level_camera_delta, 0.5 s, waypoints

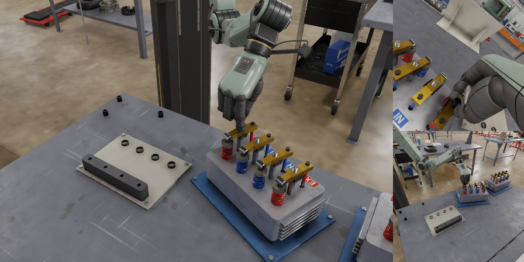R 107 507 694, -1 100 -3, -65 -3 -76, 0, tips 8 43 148, 29 67 150, 8 54 85, -14 50 75. Base. Camera 703, 0 61 79, 100 1 0

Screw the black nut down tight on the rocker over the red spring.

R499500500500500500500t513496500i493504500m500500500r500500499 B500500500
